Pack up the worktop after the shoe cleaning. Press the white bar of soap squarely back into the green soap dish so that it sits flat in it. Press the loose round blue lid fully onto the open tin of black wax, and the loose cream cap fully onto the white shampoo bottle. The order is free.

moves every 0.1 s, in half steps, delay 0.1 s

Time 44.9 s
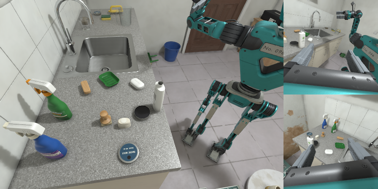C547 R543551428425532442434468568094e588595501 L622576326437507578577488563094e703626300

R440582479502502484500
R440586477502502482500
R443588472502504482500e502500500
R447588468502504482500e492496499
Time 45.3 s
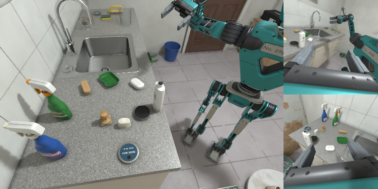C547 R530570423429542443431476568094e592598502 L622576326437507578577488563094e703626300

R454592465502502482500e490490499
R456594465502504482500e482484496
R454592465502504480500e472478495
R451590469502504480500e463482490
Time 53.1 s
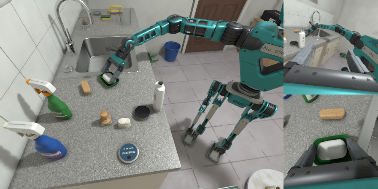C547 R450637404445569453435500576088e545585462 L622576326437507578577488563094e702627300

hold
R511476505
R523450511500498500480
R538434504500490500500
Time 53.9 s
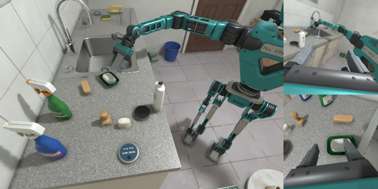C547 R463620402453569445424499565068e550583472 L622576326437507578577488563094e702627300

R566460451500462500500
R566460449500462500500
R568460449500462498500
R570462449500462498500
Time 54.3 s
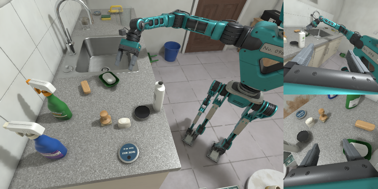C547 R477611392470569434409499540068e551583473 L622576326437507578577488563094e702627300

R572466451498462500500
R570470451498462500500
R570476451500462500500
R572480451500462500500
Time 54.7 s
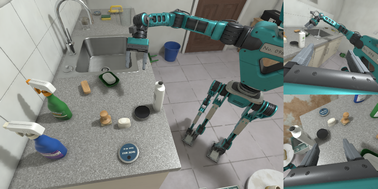C547 R493603381491569428401500513068e550582471 L622576326437507578577488563094e702627300

R571484453500464498500
R569488453500464498500
R567492455500464500500e487488474 Le500500500
R556496464500470500500
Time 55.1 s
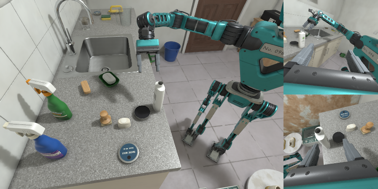C547 R509600371511569429401500484068e547581466 L622576326437507578577488563094e702627300

R541496474500478500500
R522502486
hold
R500500500
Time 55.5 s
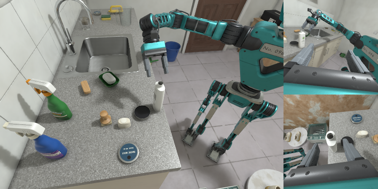C547 R517600366521570431404500471068e546579463 L622576326437507578577488563094e702627300

hold
R500502498
R504520486
R507542473
R510556463
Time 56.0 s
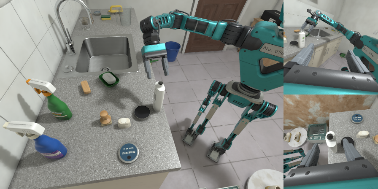C547 R517603364520570431404500472068e545580462 L622576326437507578577488563094e702627300

R510558461
R510548465
R507538471
R507532477
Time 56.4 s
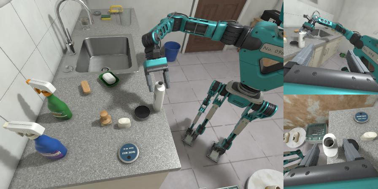C547 R520614356520570431404500471068e544581459 L622576326437507578577488563094e702627300

R506524481
R503514488
hold
R500500500
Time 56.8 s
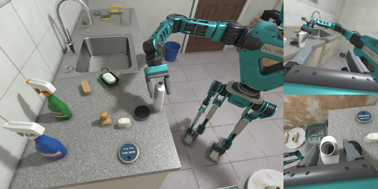C547 R520619352520570431404500472068e543582456 L622576326437507578577488563094e702627300

hold
R500498500500500500497
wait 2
R500500500500500500497
hold
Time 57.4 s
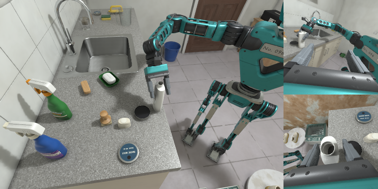C547 R520619352520570431404500472065e543582456 L622576326437507578577488563094e702627300

R500500500500500500497
hold
R500500500500500500497
hold
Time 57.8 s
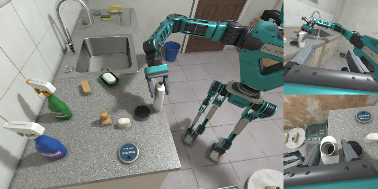C547 R520619352520570431404500472059e543582456 L622576326437507578577488563094e702627300

R500500500500500500497
hold
R500500500500500500497
hold
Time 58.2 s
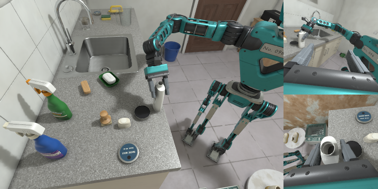C547 R520619352520570431404500472053e543582456 L622576326437507578577488563094e702627300

R500500500500500500497
hold
R500500500500500500497
hold
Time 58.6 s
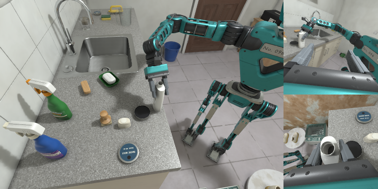C547 R520619352520570431404500472047e543582456 L622576326437507578577488563094e702627300

R500500500500500500497
hold
R500500500500500500497
hold
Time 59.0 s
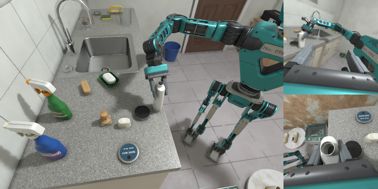C547 R520619352520570431404500472041e543582456 L622576326437507578577488563094e702627300

hold
hold
R500490500
R500480500
R500482500
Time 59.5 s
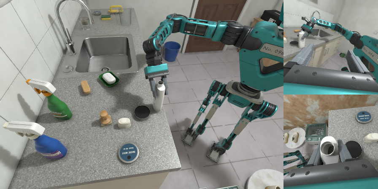C547 R520617352520570431404500472041e543582456 L622576326437507578577488563094e702627300

R500492500
hold
hold
R490498515500508500500
R480498534500520500500
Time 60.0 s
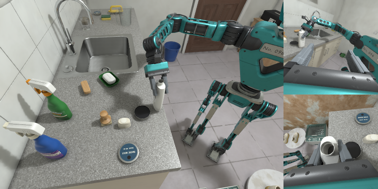C547 R520616352520570431404500472041e543581456 L622576326437507578577488563094e702627300

R471498549500528500500
R466500557500534500500
R461500560500536500500
R463498562500536500500
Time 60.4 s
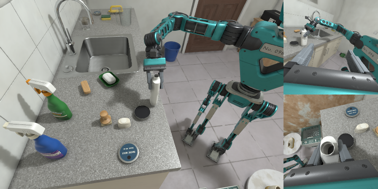C547 R514616362506570429400500491041e547582465 L622576326437507578577488563094e702627300

R463498564500536500500
R463500564500536500500
R463500560500534500500
R466500555500532500500
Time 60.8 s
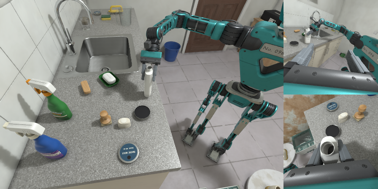C547 R506616376486570429402500519041e554583476 L622576326437507578577488563094e702627300

R476502540500524500500e520508520
R487508525500514500500e513508511
R495514511500506500500e507504507
R498514504e504500502
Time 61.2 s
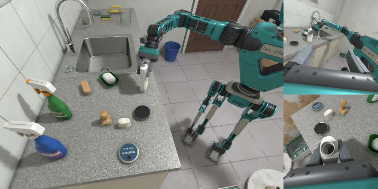C547 R500617385474569433407500537041e558585481 L622576326437507578577488563094e702627300

R500510500e502500500
Re502500500
hold
hold
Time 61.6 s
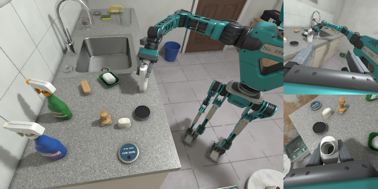C547 R500618385473569433407500537041e558585482 L622576326437507578577488563094e702627300

R500502500500500500529
hold
hold
hold
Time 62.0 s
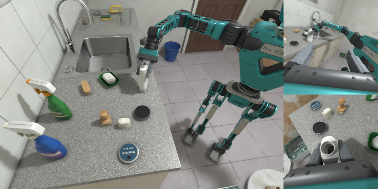C547 R500619385473569433407500537047e558585482 L622576326437507578577488563094e702627300

hold
hold
hold
hold
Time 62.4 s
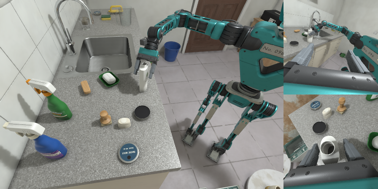C547 R500619385473569433407500537070e558585482 L622576326437507578577488563094e702627300

R502474504
R503448510
R506424515
R507412511500502500524
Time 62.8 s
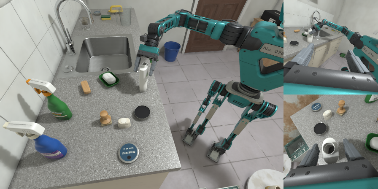C547 R500613386473569433407500537070e558585482 L622576326437507578577488563094e702627300

R502426482500506500500
R498454447500510500500
R492494423500514500500
R489524412500516500500
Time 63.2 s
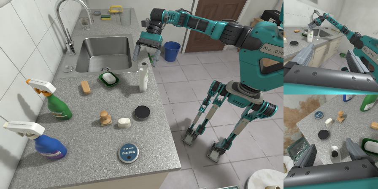C547 R501598383470569434409500541090e555583478 L622576326437507578577488563094e702627300

R490538408498516500500
R490540408498516502500e465490434
R490540408500516502500e468484428
R488538408498514502500e468492424
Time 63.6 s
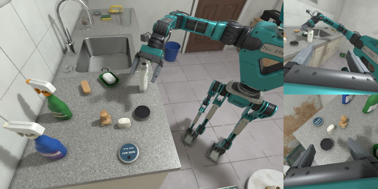C547 R499605363462569438415500552094e546581464 L622576326437507578577488563094e702627300

R488538408498514502500e471498414
R490540410500516500500
R490538410500516500500
R490540410500516502500
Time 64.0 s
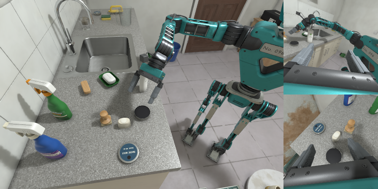C547 R497613342455568442421500561094e540580445 L622576326437507578577488563094e702627300

R488540410498516502500
R488540410498516502500
R490540410500516502500
R489538414500514502500e518510393
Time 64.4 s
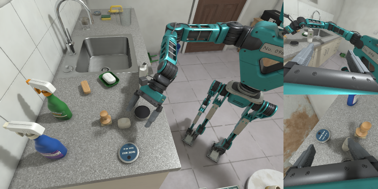C547 R494622322448568448429500570094e539582423 L622576326437507578577488563094e702627300

R491530431500512502500
R493520451500510500500
R495512475
hold
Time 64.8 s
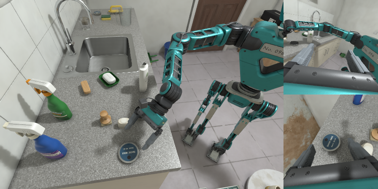C547 R493629307443568453436500577094e544585403 L622576326437507578577488563094e702627300

hold
hold
R489522491
R476544479
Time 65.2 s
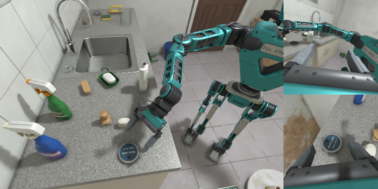C547 R493629306443568453436500577094e544585402 L622576326437507578577488563094e702627300

R469558474
R469556474
R478544481
R487530489
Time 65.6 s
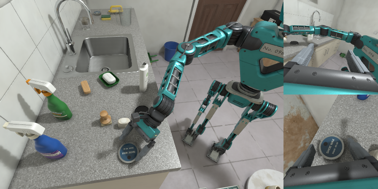C547 R487640301443568453436500577094e550592392 L622576326437507578577488563094e702627300

R494514495
hold
hold
R500500500500500502460
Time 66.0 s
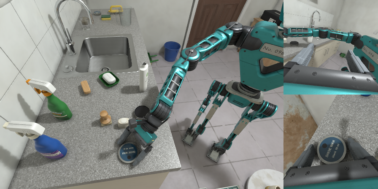C547 R485644299443568453436500577094e553594388 L622576326437507578577488563094e702627300

R500500500500500502460
R500500500500500500460
R500500502500500500460
R500500500498500500490
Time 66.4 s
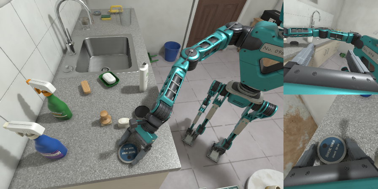C547 R485644299443567453436499577083e553594388 L622576326437507578577488563094e702627300

R500500500500500500490
R500496502500500500490
R504476504
R509456511500502500500
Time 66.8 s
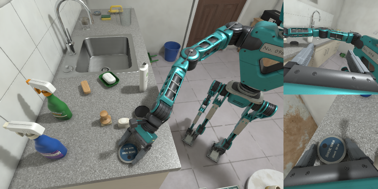C547 R485644299443567453436500577082e552594388 L622576326437507578577488563094e702627300

R525454529500508498500
R541462549500514498500
R551476564500516500500
R560490573500518500500
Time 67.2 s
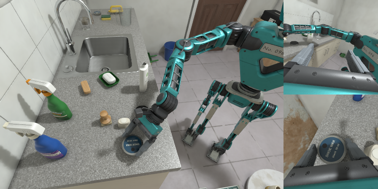C547 R490635305440567456441500580082e545588399 L622576326437507578577488563094e702627300

R564500575500520500500
R566500576502522498500e486490555
R557502567502518498500e489486541
R543502551500514500500e495494530 Le498502500
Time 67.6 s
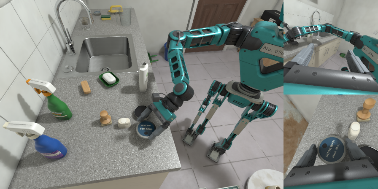C547 R504633322434567465453500588082e540585414 L622576326437507578577488563094e702627300

R525502531
R511502513502504498500
hold
hold
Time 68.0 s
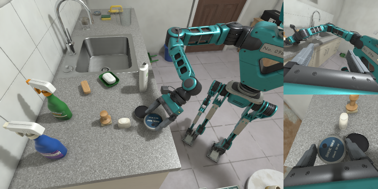C547 R510634329432567469459500591082e540584418 L622576326437507578577488563094e702627300

R498500502500500502500
R492500519497500506500
R484504540495500510500
R473506561493500513500
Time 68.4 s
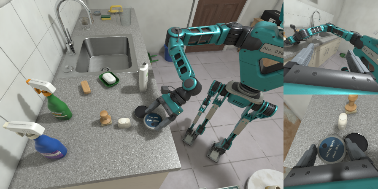C547 R510634331431566470459500591082e539585420 L622576326437507578577488563094e702627300

R466506571492500515500
R469508561495500513500
R477512544497500512500
R481516522
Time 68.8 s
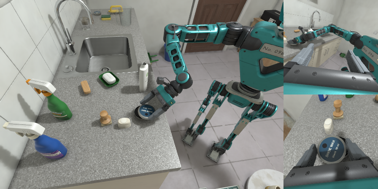C547 R503635345425557466459500591082e539587435 L622576326437507578577488563094e702627300

R485518506500500502500
R488512497
R490504495
R490502495500500496500
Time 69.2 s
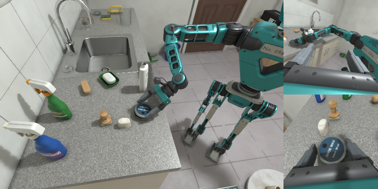C547 R500638347423554466459500591082e539588437 L622576326437507578577488563094e702627300

R494502495503500492500
R496504498505500487500
R496508498508500483500e499486494
R496510498506500485500e499488492
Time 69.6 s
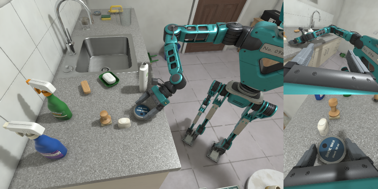C547 R498639346426559467459500591082e539588436 L622576326437507578577488563094e702627300

R498510500505500489500
R500506500503500492500
hold
hold
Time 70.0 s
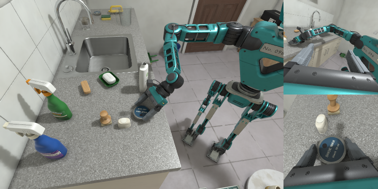C547 R498641346432567470459500591082e539586434 L622576326437507578577488563094e702627300

R500508500
R498516502
R498524504
R498530504
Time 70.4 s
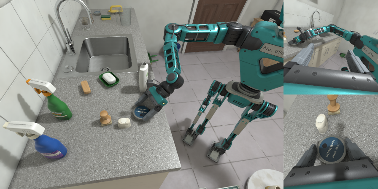C547 R498641346432567469459500591082e539586434 L622576326437507578577488563094e702627300

R498538504
R496542504
hold
hold
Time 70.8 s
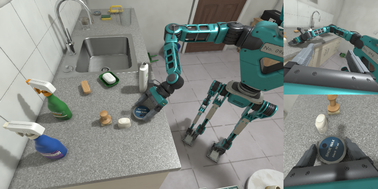C547 R498642346431565468459502591082e539587434 L622576326437507578577489563094e702627300

hold
hold
R498526504
R498514502
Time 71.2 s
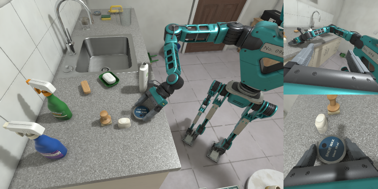C547 R498642346431565468459501591082e539587434 L622576326437507578577489563094e702627300

R500502502
R500492500
R500488500
hold
